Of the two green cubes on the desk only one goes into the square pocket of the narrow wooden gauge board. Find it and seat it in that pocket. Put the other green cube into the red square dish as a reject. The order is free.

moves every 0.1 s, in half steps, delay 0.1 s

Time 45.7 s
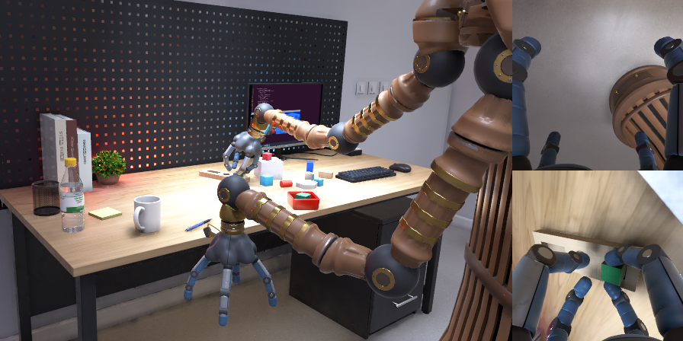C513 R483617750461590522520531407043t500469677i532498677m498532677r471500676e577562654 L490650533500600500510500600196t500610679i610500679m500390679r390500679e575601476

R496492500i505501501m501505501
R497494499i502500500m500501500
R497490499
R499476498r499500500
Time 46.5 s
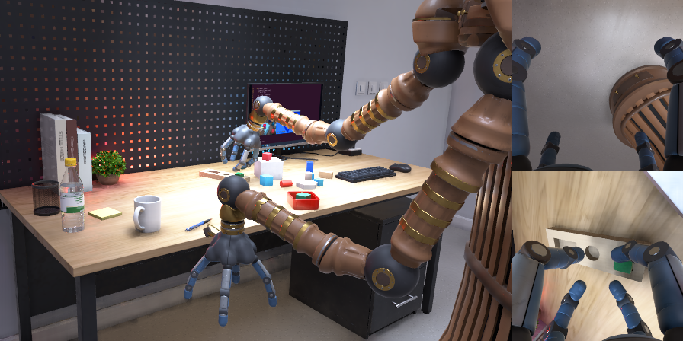C513 R482608750461589522520531407062t500459679i541500679m500541679r459500679e577560656 L490650533500600500510500600196t500610679i610500679m500390679r390500679e575601476

R561436462
R565442460
R559450466t500499500
R547460473
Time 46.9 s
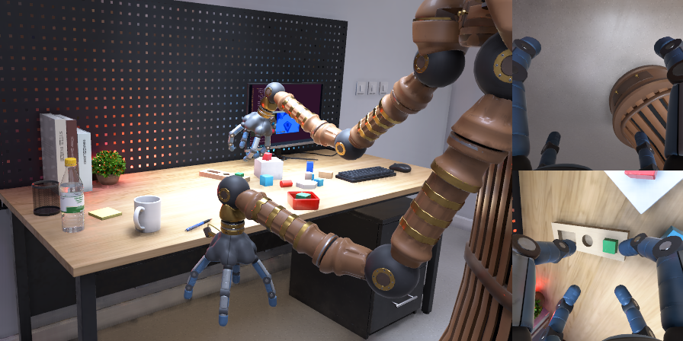C513 R493594743461589523519532407089t500445679i554500679m500554679r446500679e585568653 L490650533500600500510500600196t500610679i610500679m500390679r390500679e575601476

R537468477
R527476483
R519484488
R512492493
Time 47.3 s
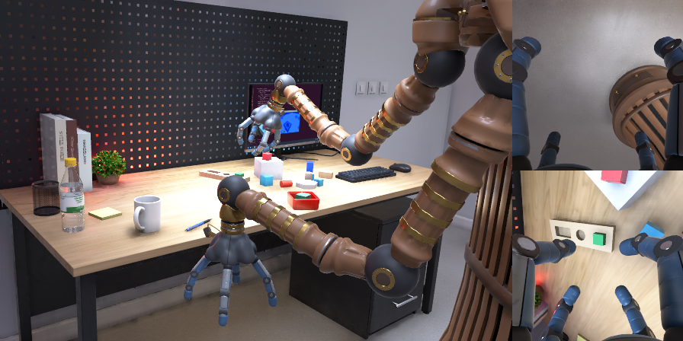C513 R501587738461589523520532407090t500445679i555500679m500555679r445500679e589572652 L490650533500600500510500600196t500610679i610500679m500390679r390500679e575601476

hold
hold
hold
hold
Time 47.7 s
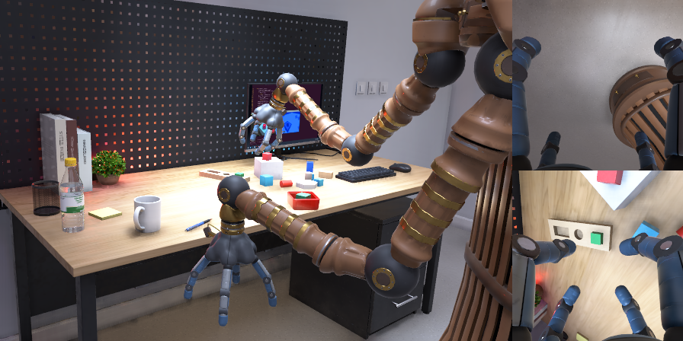C513 R503587738461590522520531407090t500445679i555500679m500555679r445500679e590572652 L490650533500600500510500600196t500610679i610500679m500390679r390500679e575601476

hold
hold
hold
hold
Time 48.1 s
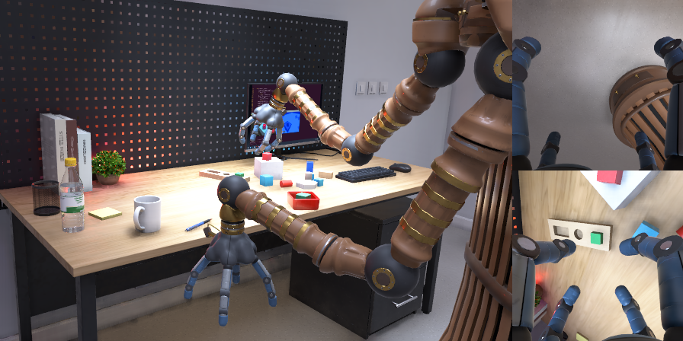C513 R503587738461590522520531407090t500445679i555500679m500555679r445500679e590572652 L490650533500600500510500600196t500610679i610500679m500390679r390500679e575601476

hold
hold
hold
hold
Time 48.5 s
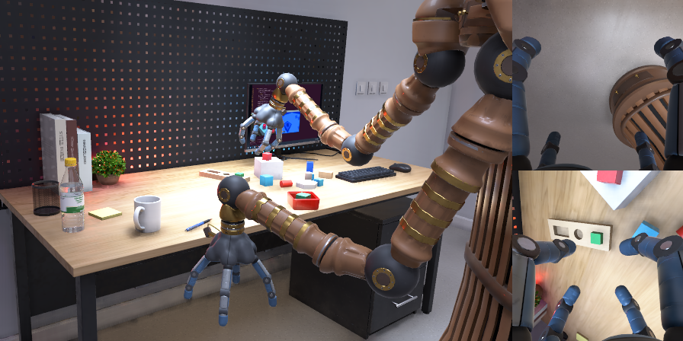C513 R503587738461590522520531407090t500445679i555500679m500555679r445500679e590572652 L490650533500600500510500600196t500610679i610500679m500390679r390500679e575601476

done
